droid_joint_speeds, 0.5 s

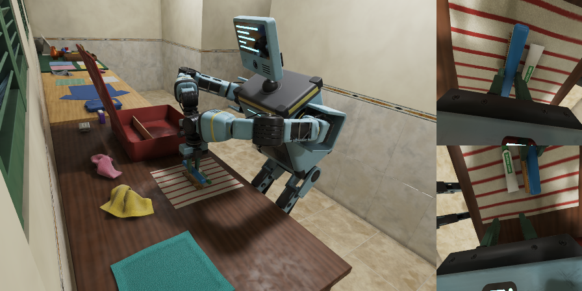R joints 138 42 -102 117 106 -69 -19, 447 -117 110, 0 26 -97, 100 2 0, 41. L joints 134 12 -106 87 -76 77 162, 520 15 63, 0 0 -100, -100 0 0, 23. Torso joints 355. Base. Camera 956 843 654, -50 -74 -45, -85 53 6

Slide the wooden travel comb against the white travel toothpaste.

[0.00, 0.00, 0.00, 0.00, 0.00, 0.00, 0.00, 0.62, -0.02, -0.02, -0.01, -0.02, -0.02, -0.02, 0.01, 0.81, 0.000, 0.000, 0.000, 0.000]
